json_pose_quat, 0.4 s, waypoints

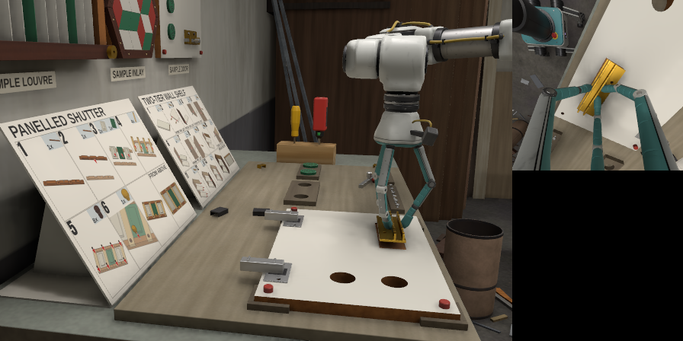R 404 -238 64, 0 0 -100, 89 -45 0, 19, tips 0 -19 200, 12 7 200, -12 7 200. Base. Camera 890 503 360, -28 -93 -23, -96 29 1
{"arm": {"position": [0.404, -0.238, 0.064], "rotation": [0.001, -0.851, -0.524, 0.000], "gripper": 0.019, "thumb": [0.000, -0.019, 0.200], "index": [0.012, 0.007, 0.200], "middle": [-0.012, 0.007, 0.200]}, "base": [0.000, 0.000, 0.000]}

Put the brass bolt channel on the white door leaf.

{"arm": {"position": [0.405, -0.237, 0.063], "rotation": [0.001, -0.851, -0.526, 0.000], "gripper": 0.004, "thumb": [0.000, -0.007, 0.197], "index": [0.007, -0.001, 0.197], "middle": [-0.007, -0.002, 0.197]}}
